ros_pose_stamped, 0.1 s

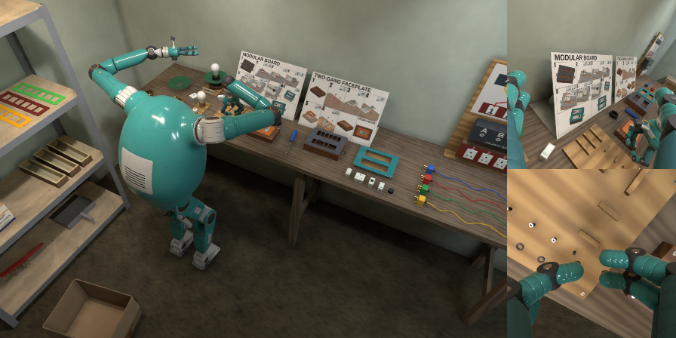R 444 -75 905, 14 3 -99, 67 -74 7, 14, tips 0 -16 130, 12 15 131, -12 15 131. L 533 213 1163, 64 -76 -7, -70 -62 35, 126, tips 0 75 145, 12 -74 147, -12 -74 147. Base. Camera -862 -991 2171, 58 35 -73, 51 -86 0
right_pose: {position: {x: 0.4442, y: -0.0754, z: 0.9053}, orientation: {x: 0.929, y: 0.363, z: 0.073, w: 0.011}}
right_gripper: {position: 0.0137}
right_thumb: {thumb_x: 0.0000, thumb_y: -0.0160, thumb_z: 0.1296}
right_index: {index_x: 0.0115, index_y: 0.0150, index_z: 0.1307}
right_middle: {middle_x: -0.0115, middle_y: 0.0145, middle_z: 0.1310}
left_pose: {position: {x: 0.5326, y: 0.2133, z: 1.1634}, orientation: {x: 0.709, y: -0.184, z: 0.556, w: 0.393}}
left_gripper: {position: 0.1261}
left_thumb: {thumb_x: 0.0000, thumb_y: 0.0749, thumb_z: 0.1454}
left_index: {index_x: 0.0115, index_y: -0.0737, index_z: 0.1469}
left_middle: {middle_x: -0.0115, middle_y: -0.0737, middle_z: 0.1469}
base: {forward: 0.0000, left: 0.0000, turn_left: 0.000}

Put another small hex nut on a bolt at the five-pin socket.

right_pose: {position: {x: 0.4329, y: -0.0335, z: 0.8872}, orientation: {x: 0.928, y: 0.372, z: 0.019, w: 0.003}}
right_gripper: {position: 0.0142}
right_thumb: {thumb_x: 0.0000, thumb_y: -0.0159, thumb_z: 0.1296}
right_index: {index_x: 0.0115, index_y: 0.0145, index_z: 0.1307}
right_middle: {middle_x: -0.0115, middle_y: 0.0146, middle_z: 0.1309}
left_pose: {position: {x: 0.5328, y: 0.2136, z: 1.1634}, orientation: {x: 0.709, y: -0.184, z: 0.556, w: 0.393}}
left_thumb: {thumb_x: 0.0000, thumb_y: 0.0751, thumb_z: 0.1459}
left_index: {index_x: 0.0115, index_y: -0.0736, index_z: 0.1470}
left_middle: {middle_x: -0.0115, middle_y: -0.0736, middle_z: 0.1470}
